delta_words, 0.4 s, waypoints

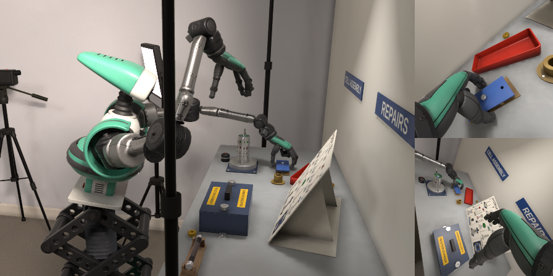R 68 206 1222, 0 100 -1, 86 0 51, 96, tips 15 -12 123, 21 106 124, 4 106 125, -13 107 122, -28 104 102. L 350 605 1685, 4 100 0, -99 4 17, 68, tips 15 -5 124, 24 -88 126, 7 -88 125, -10 -40 66, -21 -39 59. Base. Camera 629, 0 28 96, 100 -1 0

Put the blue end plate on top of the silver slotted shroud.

R right 0 cw 1 L down 3 tipaway 0 close 15t500491500i500507500m500509500r500500500l500500500 B500500501
